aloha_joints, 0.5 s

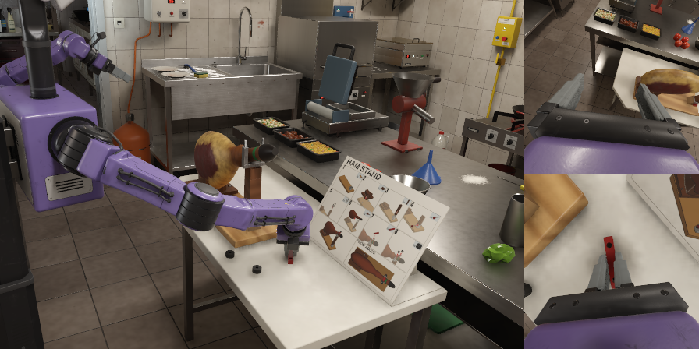R joints 59 54 103 65 86 61 -68, 617 -363 21, 30 37 -88, 77 -64 0, 15. L joints 103 115 111 132 69 77 -2, 425 441 435, 82 -1 -58, -1 -100 0, 94. Torso joints 791. Base. Camera -222 -1269 774, 57 73 -38, 80 -60 4
[1.794, 2.014, 1.931, 2.312, 1.209, 1.343, -0.031, 1.00, 1.034, 0.951, 1.805, 1.129, 1.498, 1.063, -1.187, 0.16, 0.791, 0.000, 0.000, 0.000]

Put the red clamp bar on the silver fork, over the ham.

[1.794, 2.014, 1.931, 2.312, 1.209, 1.343, -0.032, 1.00, 1.151, 1.026, 1.768, 1.195, 1.446, 1.241, -1.211, 0.00, 0.791, 0.000, 0.000, 0.000]
